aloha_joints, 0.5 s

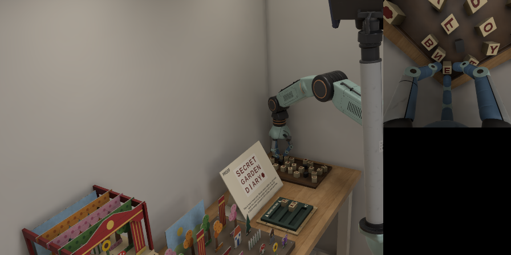R joints -2 61 54 0 58 -50, 651 26 30, 0 1 -100, 62 78 0, 25, tips 0 -21 147, 18 11 146, -18 10 147. Torso joints 287. Base. Camera -822 1017 943, 86 -33 -39, -40 -91 -10
[-0.036, 1.072, 0.939, 0.002, 1.008, -0.866, 0.18, 0.000, -0.021, 0.147, 0.018, 0.011, 0.146, -0.018, 0.010, 0.147, 0.287, 0.000, 0.000, 0.000]

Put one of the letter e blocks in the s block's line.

[-0.036, 1.077, 0.937, 0.002, 1.004, -0.866, 0.08, 0.000, -0.015, 0.147, 0.012, 0.007, 0.147, -0.013, 0.007, 0.147, 0.287, 0.000, 0.000, 0.000]
